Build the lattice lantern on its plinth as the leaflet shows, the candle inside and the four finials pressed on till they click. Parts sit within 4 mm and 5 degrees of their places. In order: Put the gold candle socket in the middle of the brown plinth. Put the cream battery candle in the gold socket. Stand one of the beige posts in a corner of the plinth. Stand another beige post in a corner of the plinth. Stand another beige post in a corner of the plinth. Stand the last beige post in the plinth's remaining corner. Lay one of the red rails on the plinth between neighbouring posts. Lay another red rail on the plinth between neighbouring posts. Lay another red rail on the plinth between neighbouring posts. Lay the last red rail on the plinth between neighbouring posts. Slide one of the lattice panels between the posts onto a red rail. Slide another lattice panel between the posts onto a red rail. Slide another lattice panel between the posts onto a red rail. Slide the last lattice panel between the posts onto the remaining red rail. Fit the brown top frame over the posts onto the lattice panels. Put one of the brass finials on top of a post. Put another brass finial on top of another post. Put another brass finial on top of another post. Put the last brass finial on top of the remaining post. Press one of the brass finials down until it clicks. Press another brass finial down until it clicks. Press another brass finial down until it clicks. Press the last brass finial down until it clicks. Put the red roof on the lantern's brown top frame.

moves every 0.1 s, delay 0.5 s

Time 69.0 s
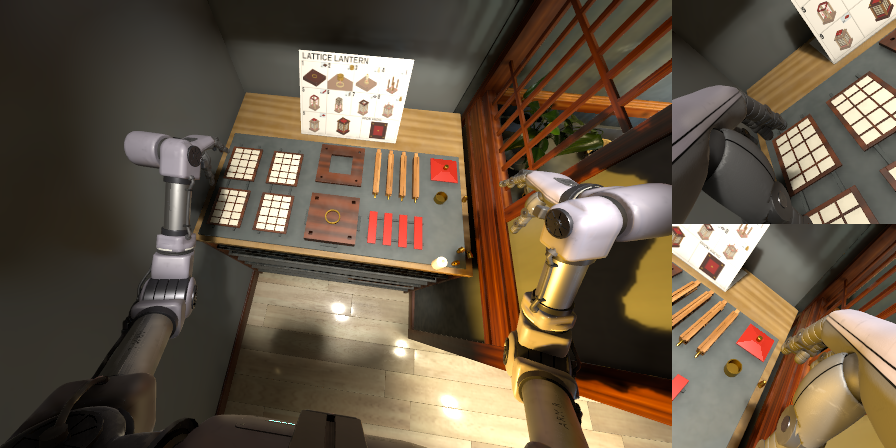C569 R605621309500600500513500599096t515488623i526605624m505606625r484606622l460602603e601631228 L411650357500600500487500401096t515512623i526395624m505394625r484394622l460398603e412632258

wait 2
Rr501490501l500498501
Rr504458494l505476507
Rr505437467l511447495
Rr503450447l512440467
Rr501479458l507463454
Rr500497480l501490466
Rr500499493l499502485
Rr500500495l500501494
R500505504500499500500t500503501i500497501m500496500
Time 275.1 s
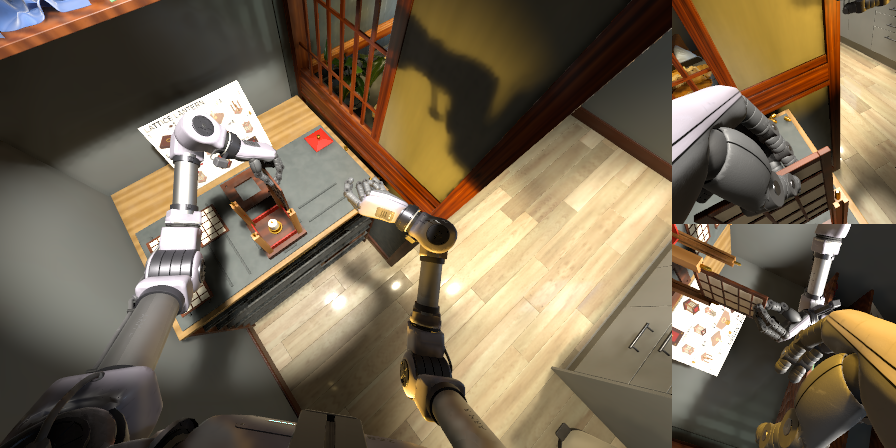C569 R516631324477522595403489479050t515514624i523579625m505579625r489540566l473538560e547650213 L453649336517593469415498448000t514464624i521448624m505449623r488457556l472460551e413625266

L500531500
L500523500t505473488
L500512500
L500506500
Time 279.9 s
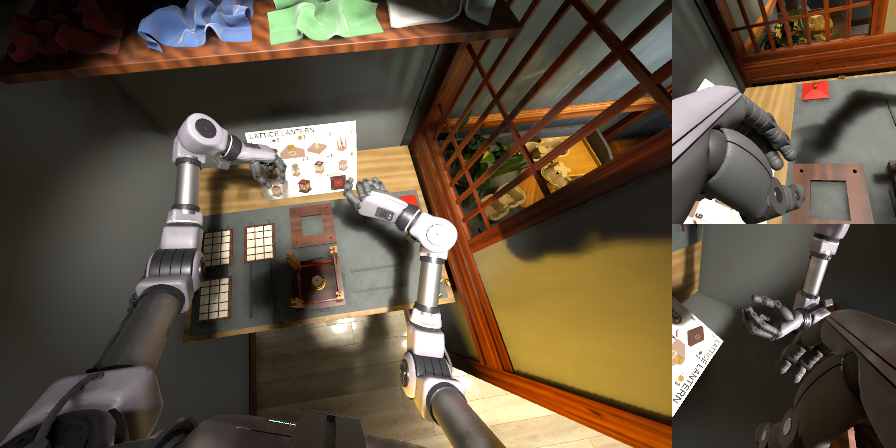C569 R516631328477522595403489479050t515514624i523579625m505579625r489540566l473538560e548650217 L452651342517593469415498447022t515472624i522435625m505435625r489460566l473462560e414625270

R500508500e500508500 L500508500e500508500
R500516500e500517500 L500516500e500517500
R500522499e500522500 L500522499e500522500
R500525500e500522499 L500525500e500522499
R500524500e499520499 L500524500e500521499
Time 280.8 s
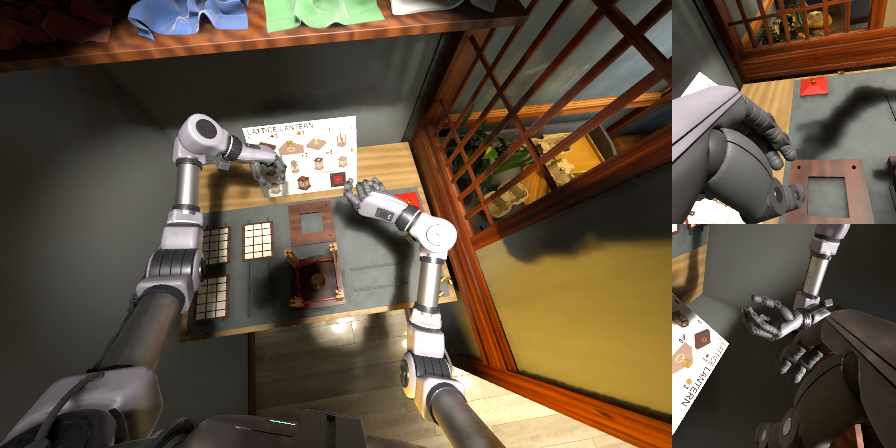C569 R517633328477522595403489479050t515514624i523579625m505579625r489540566l473538560e549651217 L453653342517593469415498447022t515472624i522435625m505435625r489460566l473462560e415626271

hold
hold
hold
hold
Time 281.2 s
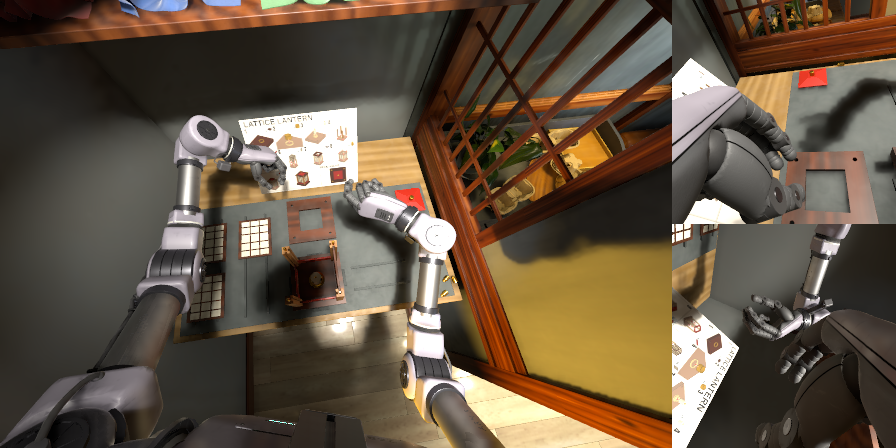C569 R512635328477522595403489479050t515514624i523579625m505579625r489540566l473538560e544653217 L448656342517593469415498447022t515472624i522435625m505435625r489460566l473462560e410628271

L494509500503502499500t500503500i500497500m500497500
L487519500508504499500
L478533499514506499500i500497500m500497500
L470545499520507499500
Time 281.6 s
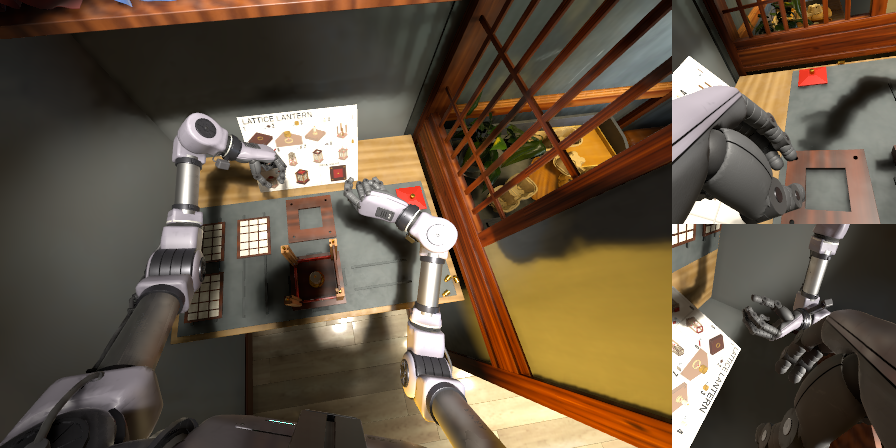C569 R519628328476522595403489478050t515514624i523579625m505579625r489540566l473538560e551647218 L455648342517593469415498447022t515472624i522435625m505435625r489460566l473462560e417622270

L464552499523507501500
L461555498525507504500
L460556498526505507500
L461556497526503510500
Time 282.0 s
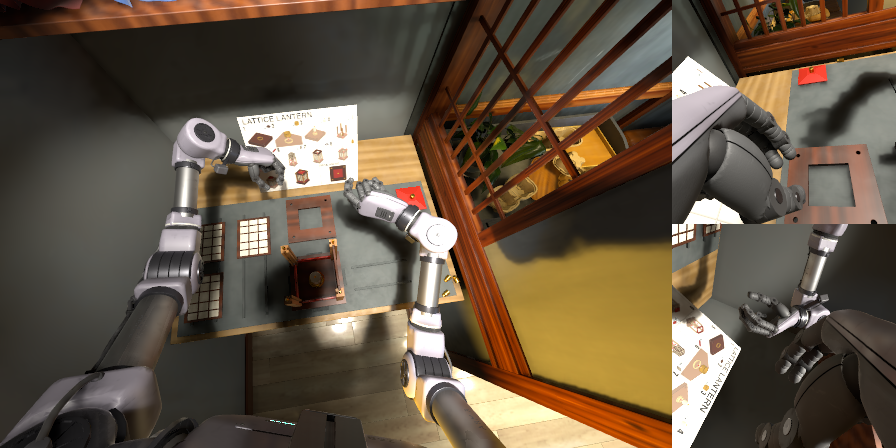C569 R519628328476522595403489478050t515514624i523579625m505579625r489540566l473538560e551647217 L452652342517595474414502449026t515474624i522433625m505433625r489460566l473462560e415623268

L465551496523502512500
L470547496519501512500
L480535497512500509500
L490522498506499506500
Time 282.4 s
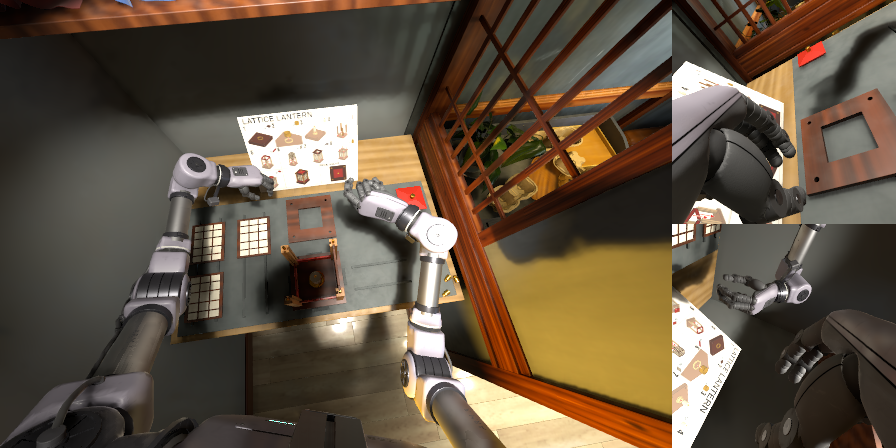C569 R519628328476522595403489478050t515514624i523579625m505579625r489540566l473538560e551647218 L437674343514599504409515462028t515475624i522431625m505431625r489460566l473462560e408628257

L497510500503499503500
hold
L500500500
hold
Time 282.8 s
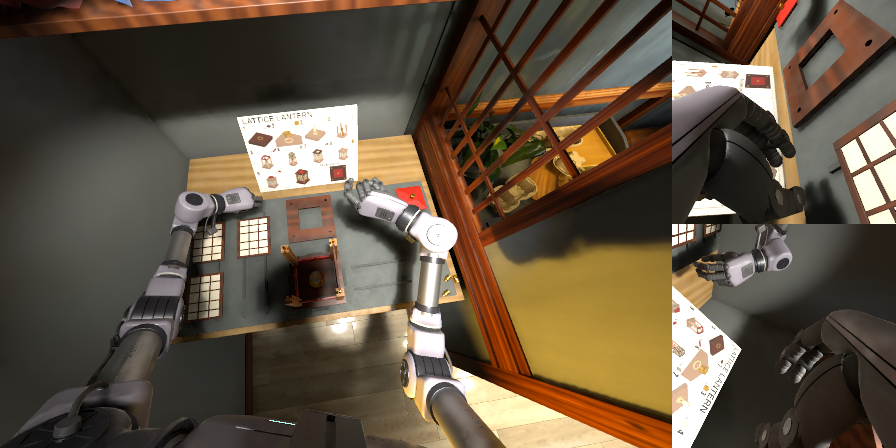C569 R519628328476522595403489478050t515514624i523579625m505579625r489540566l473538560e551647218 L421696342499593537405511470028t515475624i522431625m505431625r489460566l473462560e405633246

L500500500
L500504500
L500508500
L501512500
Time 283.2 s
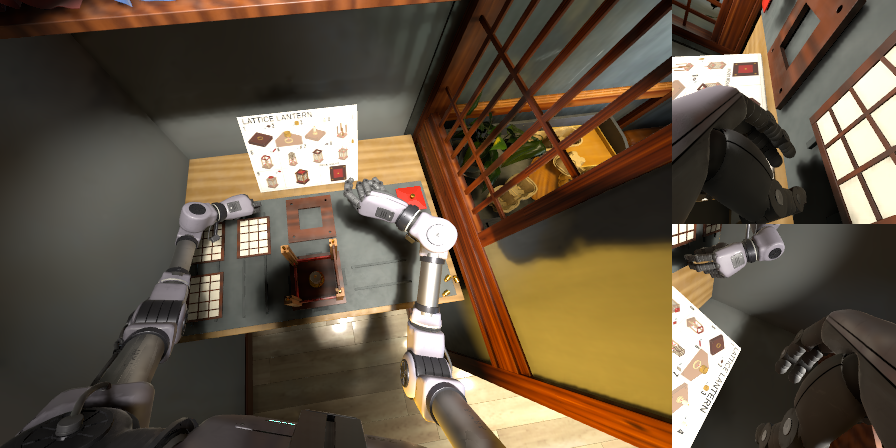C569 R519628328476522595403489478050t515514624i523579625m505579625r489540566l473538560e551647218 L418702342494591542405508470028t515475624i522431625m505431625r489460566l473462560e406634244

L501514500
L501512499
L501508496
L501504490
L501501483
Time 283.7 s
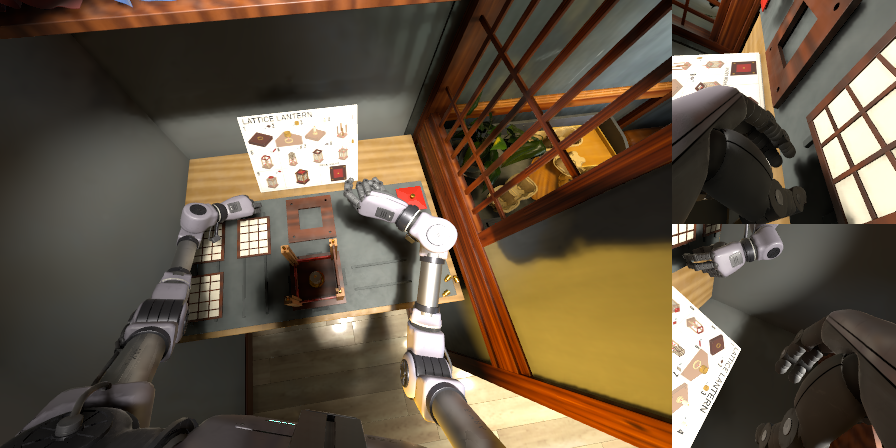C569 R519628328476522595403489478050t515514624i523579625m505579625r489540566l473538560e551647218 L418704342494591542405508470028t515475624i522431625m505431625r489460566l473462560e407634245

L502500474
L504501467
L506501461
L507500459
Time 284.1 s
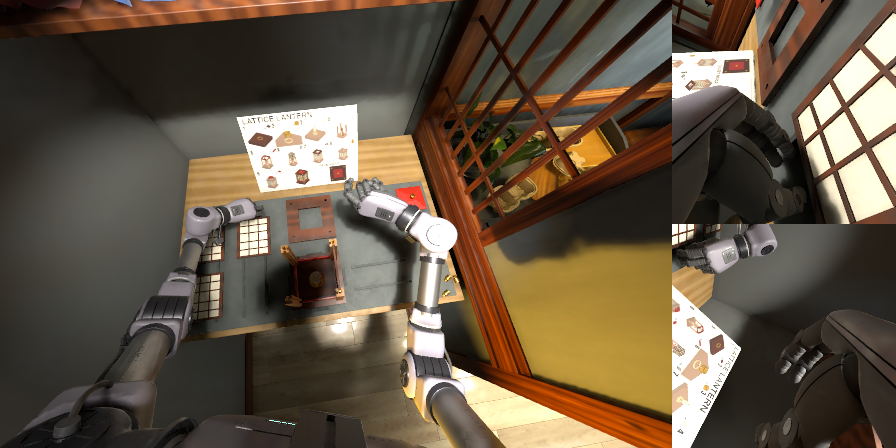C569 R519628328476522595403489478050t515514624i523579625m505579625r489540566l473538560e551647217 L419709341494591542405508470028t515475624i522431625m505431625r489460566l473462560e409635246

L506500460
L506501460
L506501459500501499500
L505500458
